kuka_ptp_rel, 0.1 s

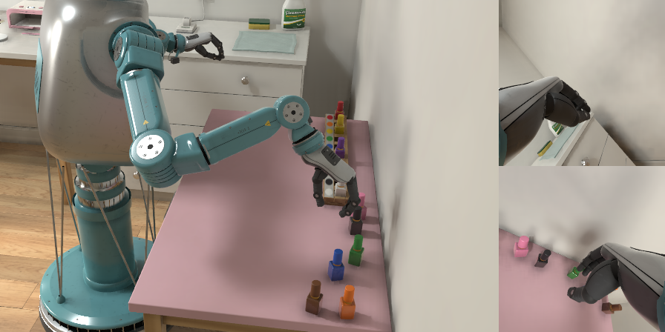R joints -8 63 41 103 43 -83 40, 418 -637 873, 0 0 -100, 66 -75 0, 38, tips 16 20 124, 21 74 125, 4 74 125. L joints 19 88 -53 138 -47 -59 118, 476 337 854, 71 1 -71, -71 -1 -71, 0, tips 14 -43 124, 21 -53 125, 4 -49 125. Torso joints 199. Base. Camera -112 -1529 1560, 31 81 -51, 94 -34 3

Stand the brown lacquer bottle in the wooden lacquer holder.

R: PTP_REL {A1 -0.48, A2 -0.83, A3 2.36, A4 -1.69, A5 -0.37, A6 -0.12, A7 -1.37}
R: GRIP(38.1)
